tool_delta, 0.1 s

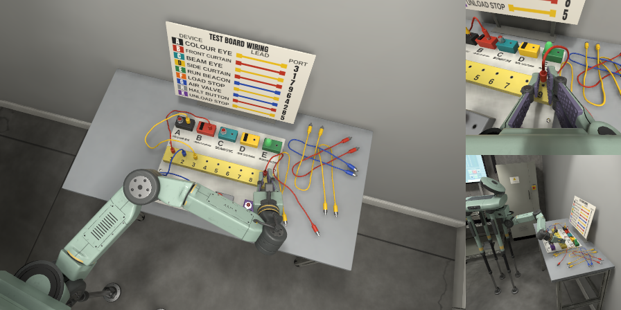R 97 1074 314, 1 54 84, 100 -1 -1, 13. Base. Camera 2020, -1 94 34, 100 1 0

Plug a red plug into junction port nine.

R493500504500501500495
